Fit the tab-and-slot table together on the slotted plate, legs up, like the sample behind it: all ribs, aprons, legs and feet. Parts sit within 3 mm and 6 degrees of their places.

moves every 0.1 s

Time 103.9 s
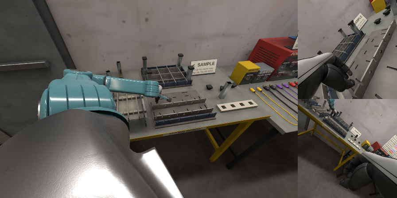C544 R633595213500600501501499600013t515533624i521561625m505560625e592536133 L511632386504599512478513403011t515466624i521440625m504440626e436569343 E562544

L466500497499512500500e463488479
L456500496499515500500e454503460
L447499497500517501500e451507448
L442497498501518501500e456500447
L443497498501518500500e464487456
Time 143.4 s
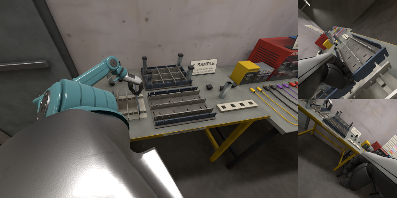C544 R633595213500600501501499600013t515533624i521561625m505560625e592536132 L484622388504600501402505481000t515461624i521447626m505446626e421577325 E562544

L554498484e509497512
L550499483
L540504486
L528509490
L514511495
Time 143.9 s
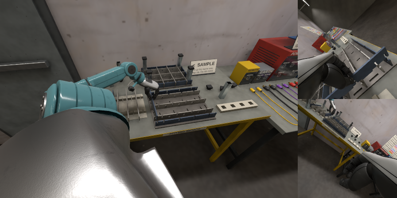C544 R633596213500600501501499600013t515533624i521561625m505560625e592536133 L505625382505600501402505481000t515461624i521447626m505446626e426576331 E562544

L505510498
L500506500500500500500
hold
L500499500
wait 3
L500500500
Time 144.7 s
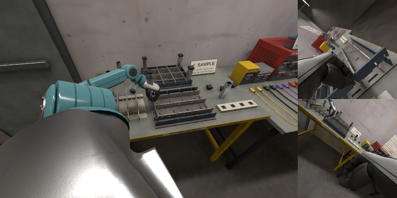C544 R633596213500600501501499600013t515533624i521561625m505560625e592536133 L506627382505600501402505481000t515461624i521447626m505446626e427577331 E562544

L500501500499500499500
L500502499499500498500
L500502499499500498500
L500504499499500498500
L500508500
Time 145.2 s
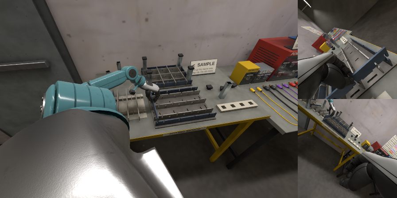C544 R633596213500600501501499600013t515533624i521561625m505560625e592536133 L506629381508600500402507481000t515461624i521447626m505446626e428579330 E562544

L500511500t503480492
L500510500
L500506500
L500502500
hold
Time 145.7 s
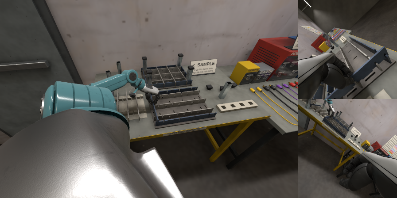C544 R633596213500600501501499600013t515533624i521561625m505560625e592536133 L506634381508600500402508481000t515461624i521447626m505446626e429580329 E562544

hold
L500500499
hold
L500502499
L500504500
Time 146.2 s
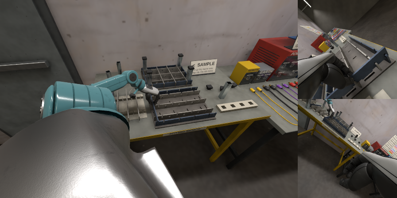C544 R633596213500600501501499600013t515533624i521561625m505560625e592536133 L506635381508600500402508481000t515461624i521447626m505446626e429581329 E562544

L500504500
L500503500
hold
hold
hold
L500500500t501490497i499507498m500504499
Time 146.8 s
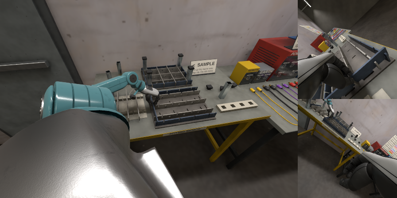C544 R633596213500600501501499600013t515533624i521561625m505560625e592536133 L506636381508600500402508481000t515461624i521446626m505446626e429582329 E562544

Lt500499500i500501500m500501500
Lt500501500i500499500m500499500
Lt500501499i500498499m500498499
Lt500502500i500497500m500497500
Lt500505500i500493500m500494500
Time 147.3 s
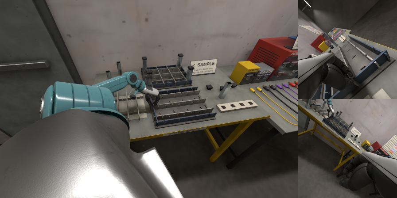C544 R633596213500600501501499600013t515533624i521561625m505560625e592536133 L506636381508600500402508481004t515463624i521444626m505443626e429582329 E562544

Li500495500
hold
hold
hold
L500497500
L500493500
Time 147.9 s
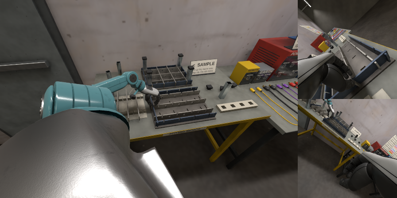C544 R633596213500600501501499600013t515533624i521561625m505560625e592536133 L506636381508600500402508481012t515467624i521440625m505439626e429581329 E562544

L496493498
L491497496
L490503495
L494507498
L499507500
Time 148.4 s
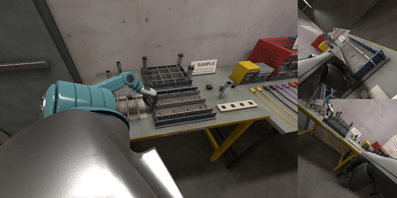C544 R633596213500600501501499600013t515533624i521561625m505560625e592536133 L503636380508600500402508481012t515467624i521440625m505439626e427581327 E562544

hold
L499497500
L498490500m499500500
L488486500
L472487500
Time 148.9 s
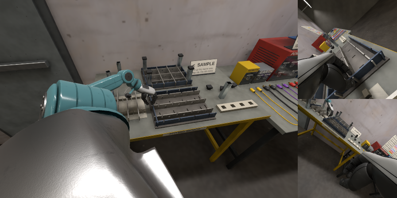C544 R633596213500600501501499600013t515533624i521561625m505560625e592536133 L499632380508600500402508481012t515467624i521440625m504439626e425580326 E562544

L456491499
L446495500500500501500
L442498501
L442499501
L442499501500500501500
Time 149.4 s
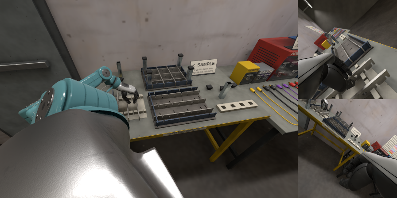C544 R633596213500600501501499600013t515533624i521561625m505560625e592536133 L471630380507600500402507481012t515467624i521440625m504439626e416579315 E562544

L441499501e487492485
L441499501e488490488
L442498501500500501500
L442498501
L442499501500500502500
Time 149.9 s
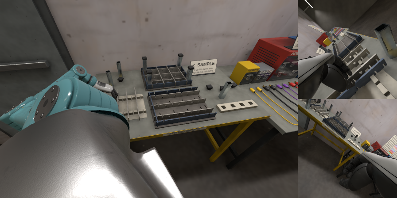C544 R633595213500600501501499600013t515533624i521561625m505560625e592536133 L440629380507600500402507481012t515467624i521440625m504439626e411575309 E562544

L444501501e501499501
L449505501
L463510500500499501500
L481514500
L494512501
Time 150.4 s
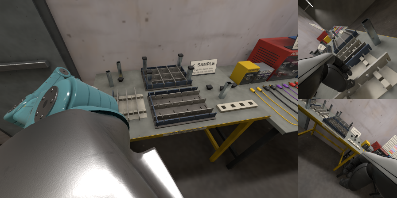C544 R633596213500600501501499600013t515533624i521561625m505560625e592536133 L422633379506600501402506480012t515467624i521440625m504439626e412575311 E562544

L499507501
hold
hold
hold
L501503500
L501506501501501500500
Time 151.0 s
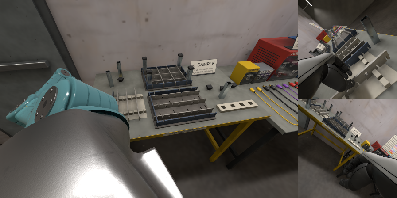C544 R633596213500600501501499600013t515533624i521561625m505560625e592536133 L421635379505600501402505480012t515467624i521440625m504439626e412575312 E562544

L501510501
L500511500
L500508500
L500504500
hold
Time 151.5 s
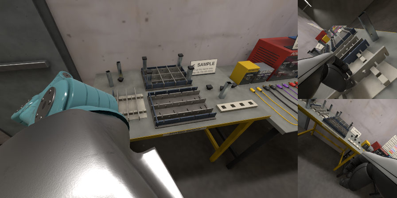C544 R633596213500600501501499600013t515533624i521561625m505560625e592536133 L422639380505600502402505481012t515467624i521440625m504439626e414577313 E562544

hold
Lt500498500i500503500m500504500
L500500500t500496500i500505500m500506500
Lt500496500i500505500m500506500
Lt500496500i500506500m500506500
Lt500496500i500506500m500505499
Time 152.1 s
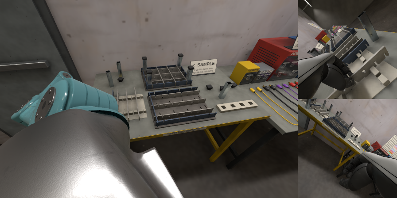C544 R633596213500600501501499600013t515533624i521561625m505560625e592536133 L422639380505600502402505481003t515463624i521445626m504445626e414577313 E562544

Lt500497499i500503499m501502499
Lt501489496i499506497m501503498
Lt502482493i499509495m501505497
Lt502481492i499511494m500506496
Lt502481493i499512495m500508497
